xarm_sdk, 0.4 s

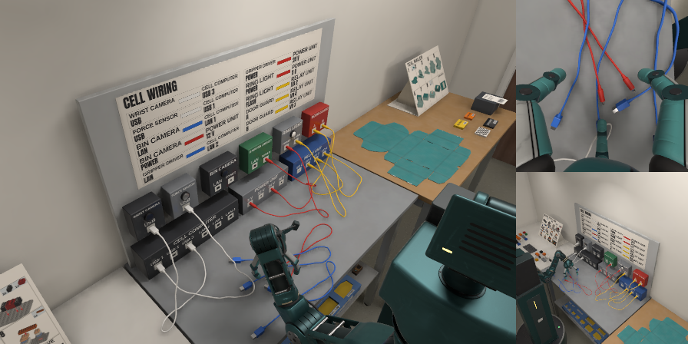R -60 -449 60, -22 6 -97, 71 70 -12, 119, tips 0 -68 153, 59 34 153, -59 34 153. Base. Camera 512 5 976, -58 -54 -61, -69 72 1
arm.set_servo_cartesian([-59.5, -448.9, 59.9, -173.2, -11.1, 133.2])
arm.set_gripper_position(687)
arm.move_thumb(0.0, -68.4, 152.7)
arm.move_index(58.9, 34.0, 152.6)
arm.move_middle(-58.6, 33.9, 152.5)
base.move(0.0, 0.0, 0.0)

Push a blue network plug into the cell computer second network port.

arm.set_servo_cartesian([-59.6, -447.7, 41.1, -173.4, -11.1, 133.2])
arm.set_gripper_position(690)
arm.move_thumb(0.0, -67.9, 152.8)
arm.move_index(58.6, 33.7, 152.4)
arm.move_middle(-58.4, 33.6, 152.4)
